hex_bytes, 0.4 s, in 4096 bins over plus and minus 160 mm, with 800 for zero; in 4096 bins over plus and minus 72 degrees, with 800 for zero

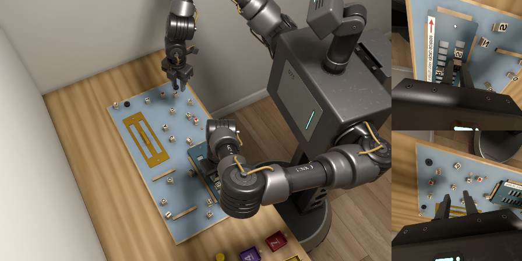R -78 1070 896, 0 100 0, 82 0 -57, 31. L 58 1164 562, 0 100 0, -88 0 -48, 16. Base. Camera 2061, -1 84 54, 100 1 0

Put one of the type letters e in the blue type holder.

800800800800800800B888137FC8FA800800800FFF800800800
